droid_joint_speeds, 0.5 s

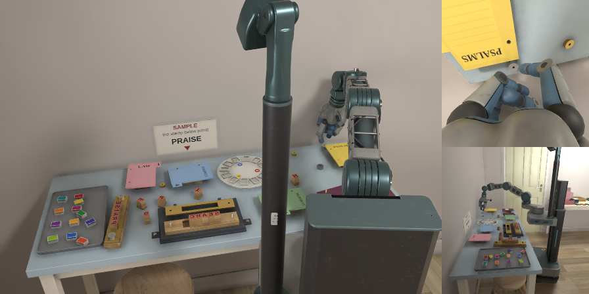R joints 31 -26 57 49 -23 66 -32, 757 -65 52, 14 15 -98, 65 73 20, 0, tips 0 23 128, 24 0 157, 0 -17 94, -24 0 157. Torso joints 504. Base. Camera -758 192 920, 85 9 -52, 8 -100 -4

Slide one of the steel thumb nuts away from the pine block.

[0.04, -0.06, 0.08, 0.06, 0.11, -0.13, -0.10, 1.00, 0.000, 0.000, 0.000, 0.000, 0.000, 0.000, 0.000, 0.000, 0.000, 0.000, 0.000, 0.000, 0.000, 0.000, 0.000, 0.000]
